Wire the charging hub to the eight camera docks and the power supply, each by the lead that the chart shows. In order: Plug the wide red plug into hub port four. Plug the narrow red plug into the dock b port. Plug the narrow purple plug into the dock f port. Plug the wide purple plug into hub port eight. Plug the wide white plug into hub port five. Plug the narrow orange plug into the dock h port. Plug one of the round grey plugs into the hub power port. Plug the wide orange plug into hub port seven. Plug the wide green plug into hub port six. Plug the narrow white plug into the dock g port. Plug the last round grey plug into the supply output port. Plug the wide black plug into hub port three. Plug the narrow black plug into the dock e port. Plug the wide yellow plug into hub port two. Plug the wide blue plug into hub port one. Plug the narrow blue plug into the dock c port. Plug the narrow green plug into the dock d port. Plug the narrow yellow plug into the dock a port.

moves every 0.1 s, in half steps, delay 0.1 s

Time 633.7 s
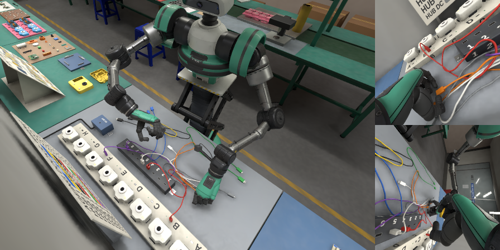C548 R472657372518573435597497525013t517527606i518567608m506543575r490540566l478539560e421628474 L521698336501600501556499583009t518470605i518436608m506457574r490460566l478461560e600657410

Lt500497501i500505500
Li500505500
Lt499500501i500501500
Lt500499499i501503498r500500499l501500499
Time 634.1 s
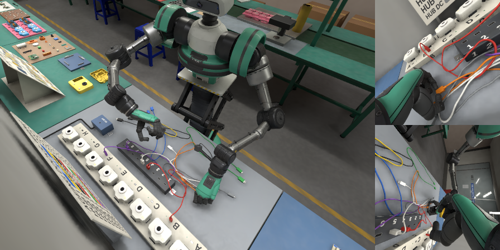C548 R472657372519573435597498525013t517527606i518567608m506543575r490540566l478539560e421628474 L521698336500600501556499583003t518467606i518442608m506457574r490460566l478461560e600657410

Lt500496498i501506497m500500497r500500497l501500497
Lt500494498i501507497
Lm500500497r500500497l501500497
Lm500500497r500500497
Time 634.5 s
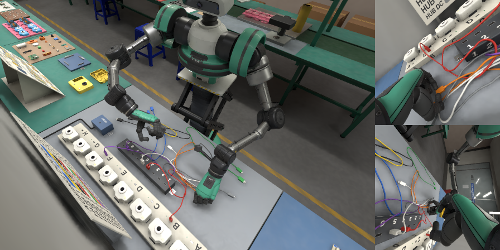C548 R472657372518573435597498525013t517527606i518567608m506543575r490540566l478539560e421628474 L521698336500600500556500583002t518466606i518442608m506457571r490460563l479461557e600657410

Li501507497m500500497r500500497l501500498
Lm500500497r500500497l500500498
hold
Lm500500497r500499497l500500498
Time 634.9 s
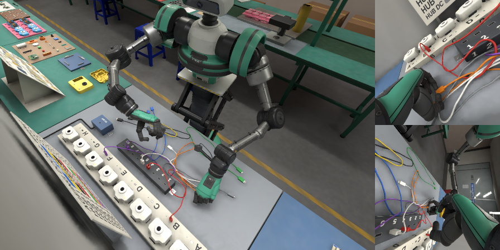C548 R472657372518573435597498525013t517527606i518567608m506543575r490540566l478539560e421628474 L521698336500600500556500583002t518466606i518442608m507456568r490460560l479461555e600657410

Lt500493497i502509496m500500497l500499498
L502500500t501487494i503514492m500499498
L500490500t502482490i504518488m500499498r499499499l500499499
L495470505505504505500l500499499
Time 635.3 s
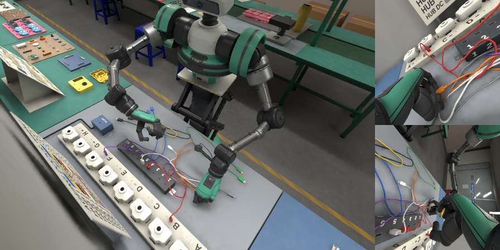C548 R472657371518573435597497525013t517527606i518567608m506543575r490540566l478539560e421628474 L521698336501600501556499583002t518466606i518442608m507456565r490459557l479460552e601657410

L489448514512512511500t501486493i503515491m500499498r500499499
L477436532525522518500t500490496i502511494m500499498r500499498l500499499
L466438546534528524500r500499499
L455448558541534527500t501489494i503512492r500499499
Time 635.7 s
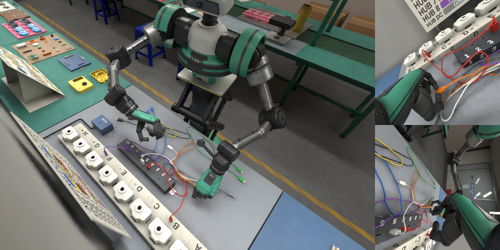C548 R472657371518573435597498525013t517527606i518567608m506543575r490540566l478539560e421628474 L519690339495599509562496578002t518466606i518443609m507455562r490458556l478459551e601655408

R502500500 L449462567543536530500t501487493i503514491m500500501
R512496501e498492498 L449472569543536530500t501485492i503516490
R526492502 L449476569543536530500t502483491i504517489
R555482501 L449476569545536530500t502482489i504518487
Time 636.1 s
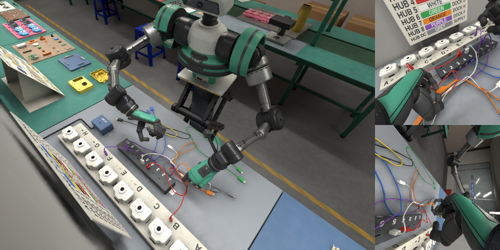C548 R473657371518573435597497525013t517527606i518567608m506543575r490540566l478539560e421628474 L509681353482591538580491560002t518466606i519443609m507455563r490457555l478458551e596655405

R581480505 L446476570544536532500t501483490i503517488
R591484505 L449476569543536530500t501485492i503515490
R580496507 L454480564539532527500t502484491i504516489
R553516509e508504491 L465484548528524520500t502485492i503515490
